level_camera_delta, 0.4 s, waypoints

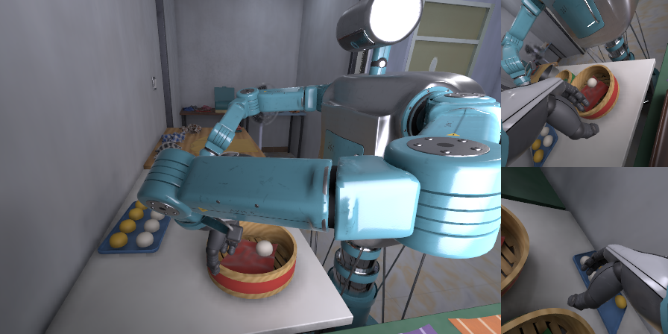R -162 380 671, 1 100 0, -83 1 -56, 57, tips 14 11 125, 21 82 125, 4 83 125. L -43 326 369, 0 100 0, -34 0 -94, 40, tips 15 -20 124, 21 -75 125, 4 -75 125. Base. Camera 1274, 1 36 93, 100 -3 0

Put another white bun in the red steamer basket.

R370529565500496500501t500500500i500500500m500500500 L500500500500500500501t500500500i500500500m500500500 B500500500
